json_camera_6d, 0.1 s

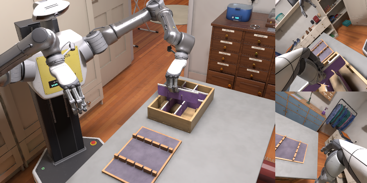R -231 36 1021, 3 83 55, 60 42 -68, 104, tips 9 -10 133, 25 112 135, 7 113 135, -11 113 131. L 173 -13 1353, 10 87 47, 56 -44 70, 0, tips 17 -41 134, 25 -58 135, 7 -57 135, -11 -56 131. Base. Camera 893, -3 -83 -55
{"right": {"position": [-0.231, 0.036, 1.021], "rotation": [0.799, -0.352, 0.488, 0.601, 0.424, -0.677], "gripper": 0.104, "thumb": [0.009, -0.010, 0.133], "index": [0.025, 0.112, 0.135], "middle": [0.007, 0.113, 0.135], "ring": [-0.011, 0.113, 0.131]}, "left": {"position": [0.173, -0.013, 1.353], "rotation": [-0.821, -0.193, 0.538, 0.562, -0.444, 0.698], "gripper": 0.000, "thumb": [0.017, -0.041, 0.134], "index": [0.025, -0.058, 0.135], "middle": [0.007, -0.057, 0.135], "ring": [-0.011, -0.056, 0.131]}, "base": [0.000, 0.000, 0.000]}

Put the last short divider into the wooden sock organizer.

{"right": {"position": [-0.231, 0.036, 1.021], "rotation": [0.798, -0.353, 0.488, 0.601, 0.424, -0.677], "gripper": 0.104, "thumb": [0.009, -0.010, 0.133], "index": [0.025, 0.112, 0.135], "middle": [0.007, 0.113, 0.135], "ring": [-0.011, 0.113, 0.131]}, "left": {"position": [0.174, -0.011, 1.354], "rotation": [-0.808, -0.178, 0.562, 0.577, -0.433, 0.692], "gripper": 0.000, "thumb": [0.017, -0.058, 0.127], "index": [0.023, -0.048, 0.131], "middle": [0.006, -0.052, 0.132], "ring": [-0.011, -0.054, 0.130]}, "base": [0.000, 0.000, 0.000]}
